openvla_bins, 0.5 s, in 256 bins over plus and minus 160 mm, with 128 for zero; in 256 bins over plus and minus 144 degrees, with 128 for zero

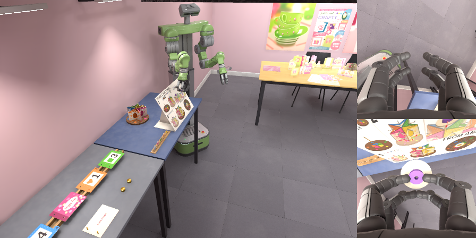R 38 -213 1651, 0 92 39, 56 -33 76, 20, tips 18 -18 131, 18 19 131, -18 5 130, -18 -6 130. L 448 -352 2075, 22 94 26, -1 27 -96, 24, tips 19 20 147, 18 -20 146, -18 -20 146, -18 20 146. Base. Camera 952, -4 -85 -53

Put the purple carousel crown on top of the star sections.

35 120 102 129 132 128 12 128 128 128 128 128 128 128 128 128 128 128 128 128 128 128 128 128 128 49 128 128 128 128 128 128 128 128 128 128 128 128 128 128 128
